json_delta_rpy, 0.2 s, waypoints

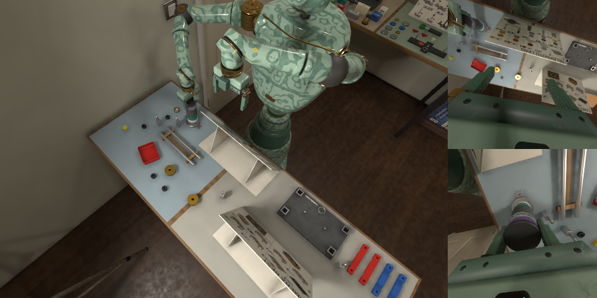R 405 -315 938, 0 1 -100, 100 -4 0, 59. L 475 -2 1294, 0 0 -100, 0 100 0, 110. Base. Camera 924 343 1941, -38 -30 -87, -66 75 2

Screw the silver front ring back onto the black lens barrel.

{"right": {"position": {"x": -0.4, "y": -0.7, "z": -1.1}, "rotation": {"roll": 0.1, "pitch": 0.7, "yaw": 0.2}, "grip": 0.62}, "left": {"position": {"x": 0.2, "y": -0.3, "z": -0.5}, "rotation": {"roll": 0.0, "pitch": -0.1, "yaw": 0.0}}, "base": {"forward": 0.1, "left": -0.1, "turn_left": 0.0}}
